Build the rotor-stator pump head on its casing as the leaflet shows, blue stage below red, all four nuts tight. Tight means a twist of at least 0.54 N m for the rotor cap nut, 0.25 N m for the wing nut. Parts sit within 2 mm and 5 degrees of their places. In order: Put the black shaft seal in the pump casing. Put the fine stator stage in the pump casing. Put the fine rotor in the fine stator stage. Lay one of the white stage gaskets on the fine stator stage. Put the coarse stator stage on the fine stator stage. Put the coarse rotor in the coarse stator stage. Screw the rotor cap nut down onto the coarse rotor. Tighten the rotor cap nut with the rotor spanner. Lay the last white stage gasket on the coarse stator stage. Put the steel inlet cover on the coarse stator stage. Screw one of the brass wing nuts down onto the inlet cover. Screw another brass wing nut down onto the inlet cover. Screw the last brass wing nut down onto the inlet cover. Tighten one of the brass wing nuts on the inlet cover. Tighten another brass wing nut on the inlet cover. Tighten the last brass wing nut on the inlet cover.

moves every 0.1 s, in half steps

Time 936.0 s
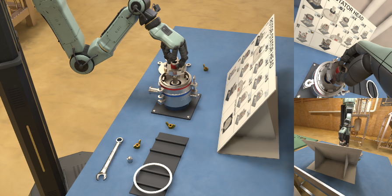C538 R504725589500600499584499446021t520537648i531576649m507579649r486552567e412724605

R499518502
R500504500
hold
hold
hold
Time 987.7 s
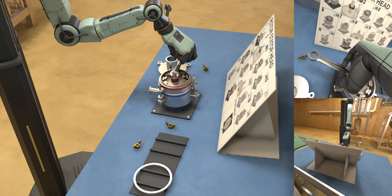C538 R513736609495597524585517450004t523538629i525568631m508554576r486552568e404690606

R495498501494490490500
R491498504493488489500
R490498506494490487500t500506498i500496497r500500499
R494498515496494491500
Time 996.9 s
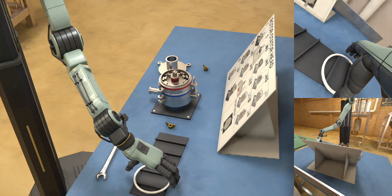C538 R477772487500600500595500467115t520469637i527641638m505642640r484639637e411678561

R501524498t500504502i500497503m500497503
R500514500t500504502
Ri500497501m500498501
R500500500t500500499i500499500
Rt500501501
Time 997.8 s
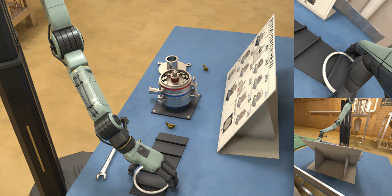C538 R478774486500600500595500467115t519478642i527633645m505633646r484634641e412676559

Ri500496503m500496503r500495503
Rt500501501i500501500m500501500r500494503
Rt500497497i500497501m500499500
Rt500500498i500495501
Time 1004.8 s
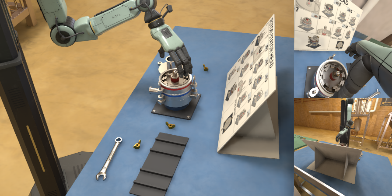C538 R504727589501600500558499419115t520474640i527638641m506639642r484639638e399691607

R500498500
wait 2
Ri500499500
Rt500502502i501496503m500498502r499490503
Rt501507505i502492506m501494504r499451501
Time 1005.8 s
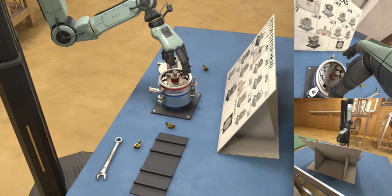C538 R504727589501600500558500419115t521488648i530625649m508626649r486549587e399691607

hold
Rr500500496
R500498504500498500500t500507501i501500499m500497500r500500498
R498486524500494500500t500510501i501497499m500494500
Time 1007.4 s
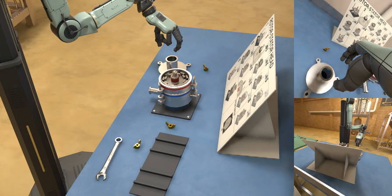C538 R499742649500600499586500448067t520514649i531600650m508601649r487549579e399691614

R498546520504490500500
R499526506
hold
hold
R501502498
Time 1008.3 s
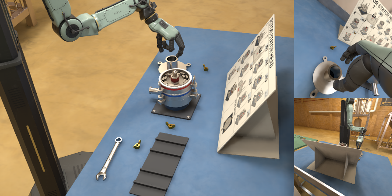C538 R502752652499600500587501451068t520513649i531600650m508600649r487549580e401690615

R509552505
R503550502
R500538500
R498526499
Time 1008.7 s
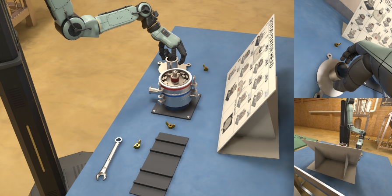C538 R503763652500600500588500452068t520513649i531600650m508600649r487549580e403690617

R500512500
hold
R500500500
hold
Rt500502500i500498500m500499500
Rt500505500i500495500m500495500
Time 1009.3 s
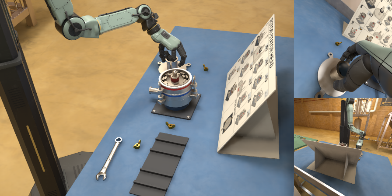C538 R503764652501600500588499452068t520513649i531599650m508600649r487549580e403690617

Rt500509500i500492500m500492500
Rt500511500i500490500m500489500
Rt500511500i500489500m500489500
Rt500510500i500489500m500489500
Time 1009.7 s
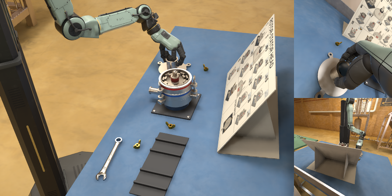C538 R503764652501600500588499452046t520523649i531588650m508589650r487549580e403690617

Rt500501500i500499500m499500500
Rt501514497i499496499m500495498r500500498
Rt502529492i498489497m499488495r500500496
Rt503536489i498484496m500484494
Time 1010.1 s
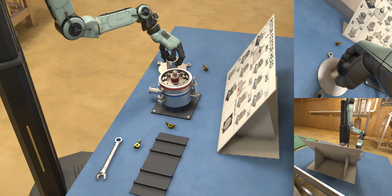C538 R503765652501600500588499452042t520526648i531585650m508587649r487549577e403690617

Rr500500496
Rt503537488i498481495m500480494r500500497
Rr500500497
Rr500500497
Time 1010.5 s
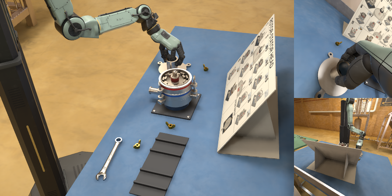C538 R503765652501600500588499452041t520526649i531585650m508587649r487549573e403690617

Rr500501497
R501496498
R503486499r500501497
R502470501
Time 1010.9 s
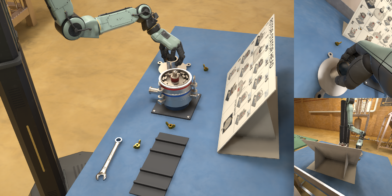C538 R503763652500600500588499452041t520526649i531585650m508587650r487550570e403690617

R502448501500504500500
R499432497500508500500r500501498
R500408496500512500500
R499396490500516500500
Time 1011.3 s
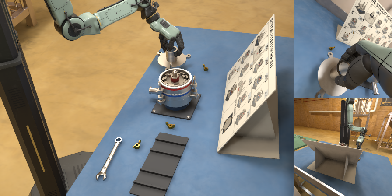C538 R503748651501600500584499445041t520526649i531585650m508587650r487551567e403690616

R501392482500518500500
R501392470500518500500
R502394457499520502500
R501400447499520502500
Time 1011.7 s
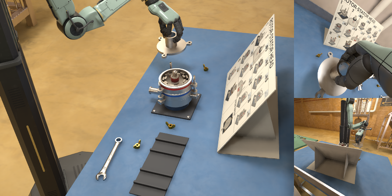C538 R503726644500600500575500434041t520526649i531585650m508587650r487551567e405689617

R501408436499520502500
R502418425500520500500
R502430413500520500500
R503444404499518502500
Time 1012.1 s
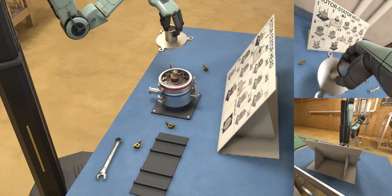C538 R504710626500600501564500423041t520526649i531585650m508587650r487551567e408689616

R501460399497518501500
R502474394497520501500
R502492394498520499500
R501508396498520499500
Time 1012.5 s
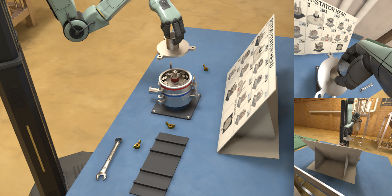C538 R504707603500600501552501415041t519526649i531585650m508587650r487551567e410689612

R500524409497518501500
R501536427498516499500
R501542452498512499500
R499542474498510499500
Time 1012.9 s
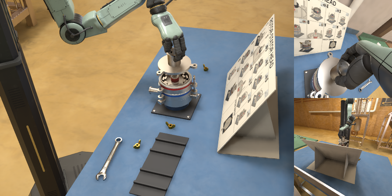C538 R504717589499600501543501410041t519526649i531585650m508587650r487551567e408690608

R498534492
R498522499498502499500
R500508500
hold
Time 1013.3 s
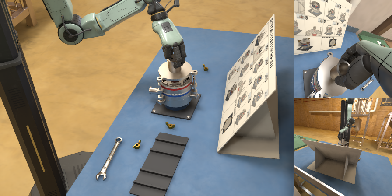C538 R505722588500600500541500409041t519526649i531585650m508587650r487551567e406690608

hold
hold
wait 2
R497492501
hold
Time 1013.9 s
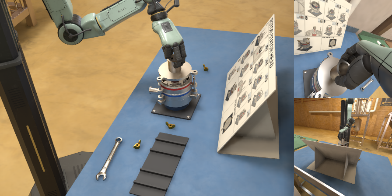C538 R504722588500600500541500409041t519526649i531585650m508587650r487551567e406690608

hold
hold
hold
R497496501497502501500
R497498501496502502500
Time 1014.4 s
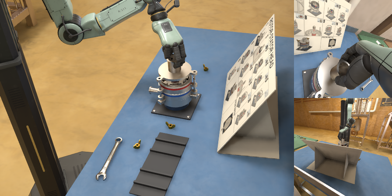C538 R504722588499600499540499408041t519526649i531585650m508587650r487551567e406690608

R499498502
R499498502499500502500
R497502501
R497504501
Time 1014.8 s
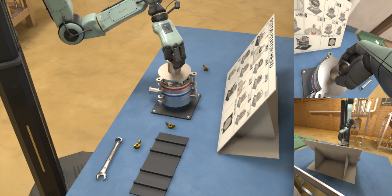C538 R504724588498600498540499408041t519526649i531585650m508587650r487551567e406690608

R498504499
R500502500
R500502500
R499502502
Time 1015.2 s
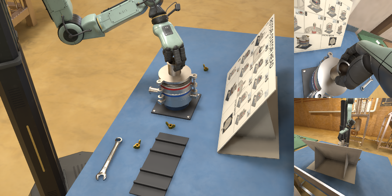C538 R504726588498600498540499408041t519526649i531585650m508587650r487551567e406690608

R497502501
R497502501
R500504500
R500504500
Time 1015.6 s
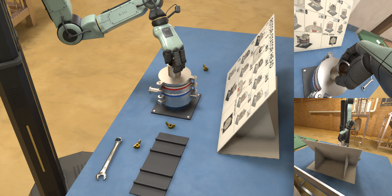C538 R504728588498600498540499408041t519526649i531585650m508587650r487551567e405690608

R500502500
R498502499
R497504501
R497504501
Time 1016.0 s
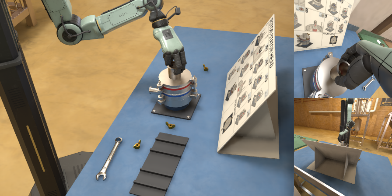C538 R504730588498600498540499408041t519526649i531585650m508587650r487551567e405690608

R497504501
hold
R500494500500500500500
Rt504536488m500480492
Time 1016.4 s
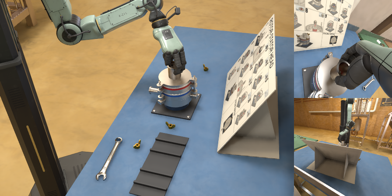C538 R504730588499600498540499408041t519526649i531585650m508587650r487551567e405690608

hold
hold
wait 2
R500500500t503528493i498486497m499485495
Rt501510498i499495499m500495498
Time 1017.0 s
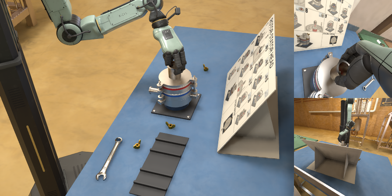C538 R504730588499600498540499408041t520526649i531584650m508587650r487551567e405690608

R499500502t500499500i500501500m500501500
hold
Ri500501500
Rt501500500m500501500
Rt500498500i500503500m500503500
Rt500493500i499507500m500507500r500499504
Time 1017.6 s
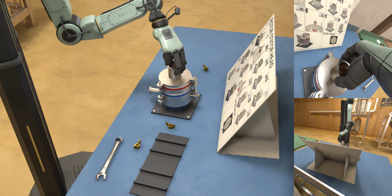C538 R504730589499600498540499408048t520523649i532588650m508591650r487551567e405690608

Rt500491500i499511500m500510500r500498507
Rt500491500i499510500m500509500r500498509
Ri500506500m500505500r500499507
Ri500502500m500501500r500499505
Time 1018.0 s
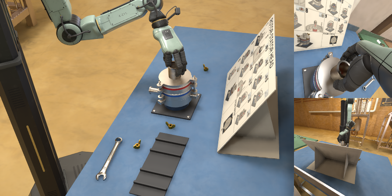C538 R504730589499600498540499408067t520513649i531599650m508600650r487549577e405690608

R498496499m500499500
R498472499r500500502
R500448500500498500500
R500446493500486500500
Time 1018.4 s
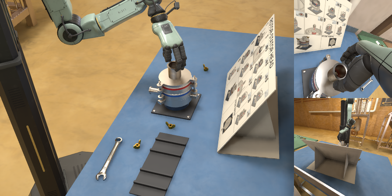C538 R504723588499600498542499409068t520512649i531599650m508600650r487549579e405690608

R497456485500474500500t500501500
R496468475500468500500
R494480466500464500500
R493488461500464500500
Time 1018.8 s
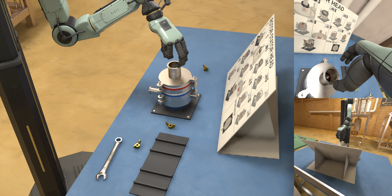C538 R503716582499600498564499423067t520513649i531599650m508599650r487549579e401691606

R493492461500464500500
R493498461500464500500
R494502459501464498500
R493506461501464498500
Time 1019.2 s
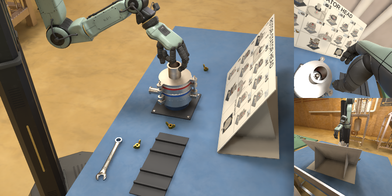C538 R502716573500600499583499444067t520513649i531599650m508599650r487549579e397691605

R493510461500464500500
R494512462498464499500
R494516462499464497500
R492520465500464500500
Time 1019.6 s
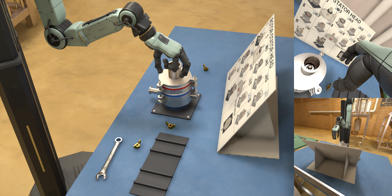C538 R500720565501600499595499470067t520513649i531599650m508599650r487549579e395691603

R494522466500464500500
R495524469500464500500
R496528472500464500500
R496530472500464500500
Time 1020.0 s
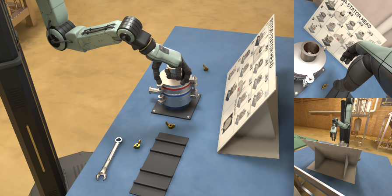C538 R499725558501600499600499498067t520513649i531599650m508599650r487549579e398691600

R496532475500464500500
R497534477502464501500
R496534479502464501500
R497534482500464500500
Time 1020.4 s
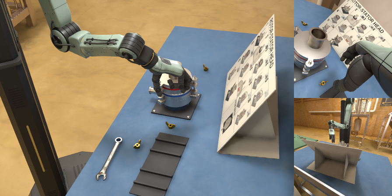C538 R499733553501600500596499527067t520513649i531599650m508599650r487549579e403690594

R497536485500464500500
R498538487500464500500
R497538489500464500500
R497538489499464502500
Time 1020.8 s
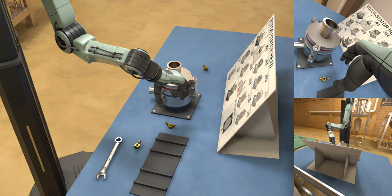C538 R498742550501600500585499553067t520513649i531599650m508599650r487549579e409687588

R499538490499464502500
R500540493500464500500
R500540496500464500500
R499538497500466500500
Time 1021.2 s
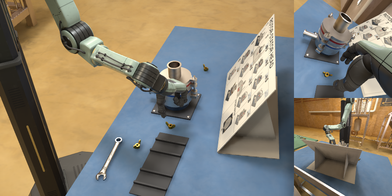C538 R498751549501600500567499574067t520513649i531599650m508599650r487549579e417684581

R499534497500468500500
R499528497499474502500
R500520500499482502500
R500510500500490500500
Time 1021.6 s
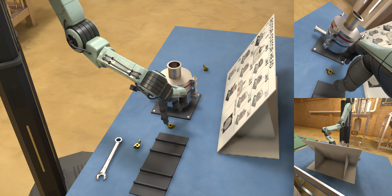C538 R498756549500600500553500585067t520513649i531599650m508599650r487549579e423680575

R499502502
hold
hold
R498508503t500502500i500498500m500498500
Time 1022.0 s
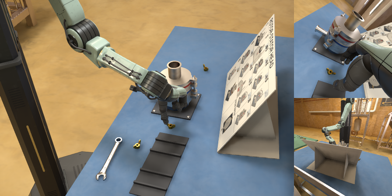C538 R498757549500600500552500585067t520513649i531599650m508599650r487549579e423680575

R496518507500502500500t500505500i500495500m500494500
R496522511t500508500i500492500m500491500
R496520511500502500500t500511500i500490500m500490500
R495520509t500511500i500489500m500489500
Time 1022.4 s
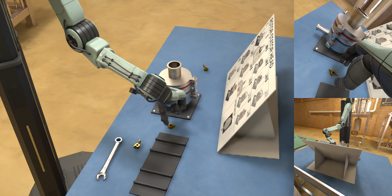C538 R497761551500600500553500585048t520523649i531590650m508589650r487549579e422681576

R495522509500502500500t500510500i500489500m500489500
R496522507t500509500i500495500m500494500
R497522505500502500500t500503500i500495500m500495500
R498522503t500503500
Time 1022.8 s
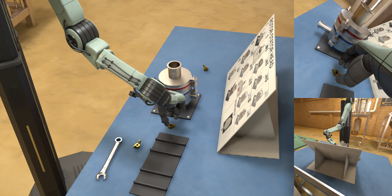C538 R496766552500600501554500584030t520531649i531581650m508580650r487549579e422681577

R498522503t500506498i500495499m500495498r500500499
R500522500t500501500i500499500m500499500r500500501
R500522500t499500500m500501500
R500522500r500500501
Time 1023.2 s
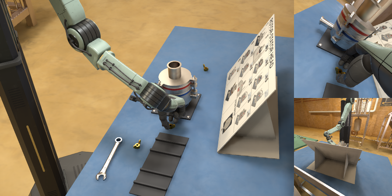C538 R496772553500600501554500584027t520533648i531579650m508579650r487549580e424680575

R500520500
hold
hold
hold
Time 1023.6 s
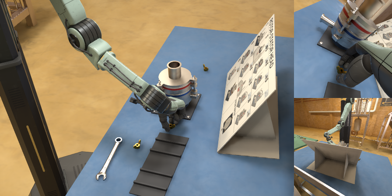C538 R496773552500600500554500584027t519533649i531579650m508579650r487549580e425679574

R500502500
Rt501502500i500498500m500498500
Rt500505500i500494500m500495500
hold
Rt500505500i500494500m500495500
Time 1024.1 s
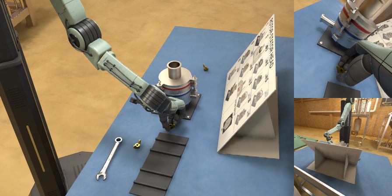C538 R496773552500600500555500584019t519536649i531574650m508575650r487549580e425679574

Rt500505500i500494500m500495500
Ri500494500m500495500
R499502502t500505500i500494500m500495500
Rt500501500i500499500m500495500
